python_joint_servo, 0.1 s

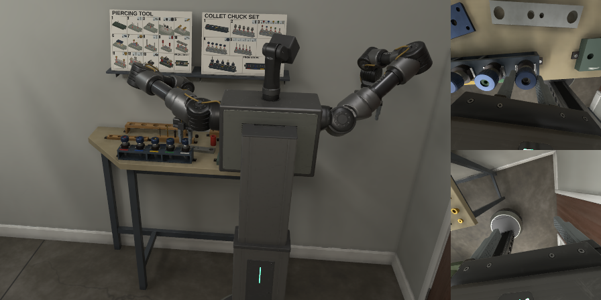R joints -32 131 31 111 -69 28 138, 452 -443 289, 0 0 -100, 0 -100 0, 110. L joints 110 54 -126 113 -67 3 -51, 456 398 111, 0 0 -100, -29 -96 0, 40. Torso joints 835. Base. Camera -1379 35 1032, 88 8 -46, 10 -100 1
right.servo_j([-0.563, 2.286, 0.538, 1.936, -1.199, 0.490, 2.416])
right.gripper.move(0.110)
left.servo_j([1.919, 0.949, -2.207, 1.977, -1.173, 0.049, -0.894])
left.gripper.move(0.040)
torso.move(0.835)
base.move(0.000, 0.000, 0.000)

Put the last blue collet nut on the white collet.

right.servo_j([-0.563, 2.286, 0.538, 1.935, -1.199, 0.491, 2.416])
left.servo_j([1.923, 0.940, -2.224, 1.975, -1.165, 0.051, -1.450])
left.gripper.move(0.030)
